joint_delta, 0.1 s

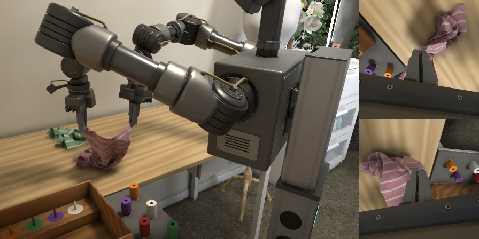R joints 108 -8 -94 89 -70 18 103, 446 126 976, -2 22 -97, -100 2 3, 2. L joints 119 30 -119 98 -73 23 -1, 546 261 973, 0 0 -100, 40 -92 0, 3. Torso joints 666. Base. Camera -187 873 1392, 47 -79 -39, -85 -52 4

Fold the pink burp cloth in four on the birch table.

R541524498519500541530498 L541476485492500541557502 B500500500
